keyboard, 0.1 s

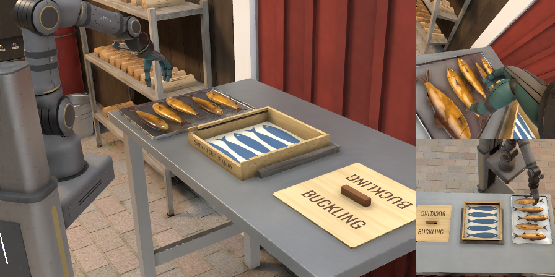R -188 524 1650, 0 100 0, 70 1 72, 55, tips 13 6 105, 18 74 106, 3 75 105. Base. Camera 1525, -2 41 91, 100 5 0

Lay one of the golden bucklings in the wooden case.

> d6 f18 w6 e3 x14 thumb -1 -20 3 index 0 11 1 middle 0 5 1
